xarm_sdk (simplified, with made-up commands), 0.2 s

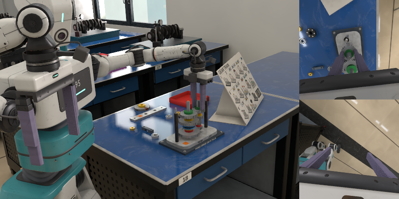R 332 -384 398, 0 0 -100, 0 -100 0, 128. L 439 503 150, 0 0 -100, 88 -47 0, 35. Base. Camera 769 -944 731, -34 88 -34, 94 34 -6
right.set_servo_cartesian([332.4, -384.3, 397.5, 180.0, 0.0, -0.1])
right.set_gripper_position(850)
left.set_servo_cartesian([438.5, 503.1, 149.6, -180.0, 0.0, 62.2])
left.set_gripper_position(234)
base.move(0.0, 0.0, 0.0)

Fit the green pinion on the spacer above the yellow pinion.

right.set_servo_cartesian([332.6, -384.5, 397.5, 180.0, 0.0, -0.1])
left.set_servo_cartesian([438.6, 502.3, 149.1, -179.9, 0.1, 62.2])
left.set_gripper_position(361)
base.move(-0.2, 0.0, 0.0)
